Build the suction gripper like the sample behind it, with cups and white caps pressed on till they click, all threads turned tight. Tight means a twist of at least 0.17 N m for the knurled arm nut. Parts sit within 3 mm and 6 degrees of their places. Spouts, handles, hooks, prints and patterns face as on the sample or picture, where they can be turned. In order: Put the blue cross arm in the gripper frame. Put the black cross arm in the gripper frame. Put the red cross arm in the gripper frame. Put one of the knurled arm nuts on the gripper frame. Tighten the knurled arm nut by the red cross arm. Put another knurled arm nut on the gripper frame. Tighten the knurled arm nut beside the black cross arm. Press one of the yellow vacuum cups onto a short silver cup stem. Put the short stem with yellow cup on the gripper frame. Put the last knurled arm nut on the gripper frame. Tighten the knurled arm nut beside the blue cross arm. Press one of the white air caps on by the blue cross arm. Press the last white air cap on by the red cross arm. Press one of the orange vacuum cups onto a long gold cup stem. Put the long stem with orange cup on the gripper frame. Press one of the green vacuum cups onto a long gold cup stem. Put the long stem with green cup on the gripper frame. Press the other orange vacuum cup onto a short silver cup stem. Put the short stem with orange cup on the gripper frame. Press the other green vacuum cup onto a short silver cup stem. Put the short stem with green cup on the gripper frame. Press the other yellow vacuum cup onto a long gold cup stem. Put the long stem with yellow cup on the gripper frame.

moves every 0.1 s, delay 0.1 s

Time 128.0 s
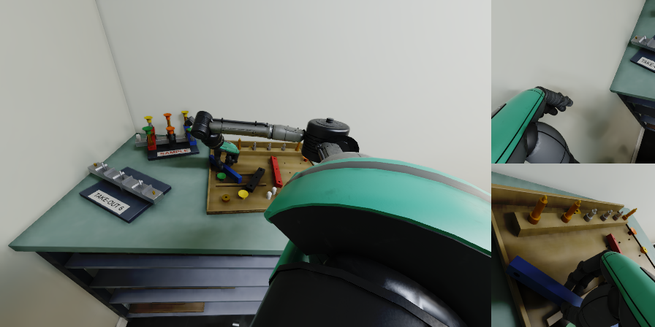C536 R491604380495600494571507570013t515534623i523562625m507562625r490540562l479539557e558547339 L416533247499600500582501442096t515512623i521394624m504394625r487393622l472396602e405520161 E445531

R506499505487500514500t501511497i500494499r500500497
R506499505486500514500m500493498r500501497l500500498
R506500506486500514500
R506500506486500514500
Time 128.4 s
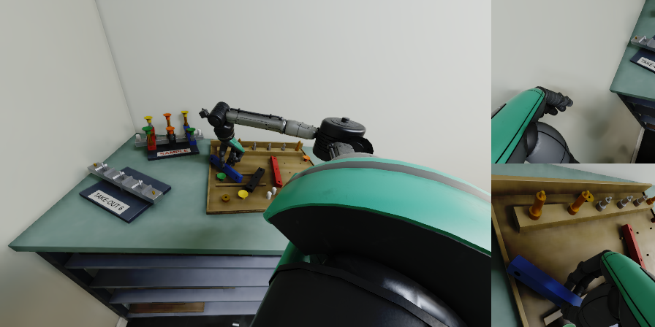C536 R493603381476594475566535566013t515534624i524562625m506561625r490541559l479539554e564545337 L416533247499600500582501442096t515512623i521394624m504394625r487393622l472396602e405520161 E445531

R505500505487500513500r500501498l500501499
R505501505487500513500
R505501505487501514500
R506501505487501514500r499501499l500501499
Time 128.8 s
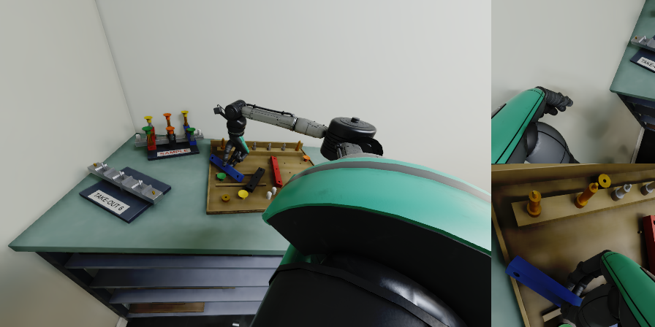C536 R494604383459581458557559557013t516534624i524562625m507561625r490542557l479540552e568545335 L416533247499600500582501442096t515512623i521394624m504394625r487393622l472396602e405520160 E445531

R505501504487500513500
R503501502492500508500
hold
R500499500
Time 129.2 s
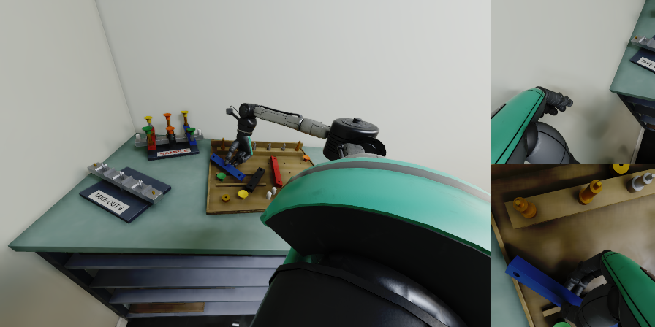C536 R495604384448567447548574547013t516534624i524562625m507561625r490542556l478541551e568545335 L416533247499600500582501442096t515512623i521394624m504394625r487393622l472396602e405520160 E445531

R500499500500500500500
hold
R500499500501500499500t500508497i499496498m499495497l500501500
R500497500506500494500t500503499i500499499m500498499l500501500
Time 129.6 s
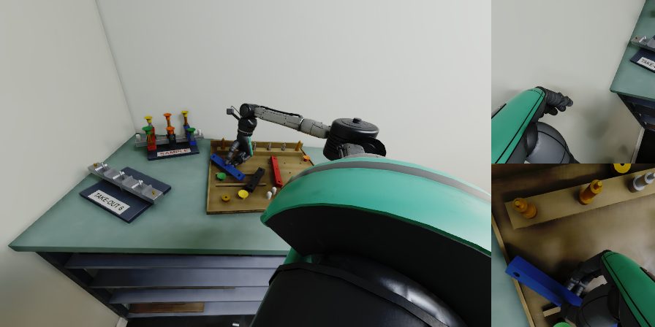C536 R495604384448567447548574547013t516534624i524562625m507561625r490542556l478541551e568545335 L416533247499600500582501442096t515512623i521394624m504394625r487393622l472396602e405520161 E445531

R500495500510500490500t500499500i500501500m500501500l500499500
R501494500513500487500t500499500i500501500m500501500l500499500
R502494501514499486500t500498500i500502500m500502500
R501493501514499486500t500498500i500502500m500502500
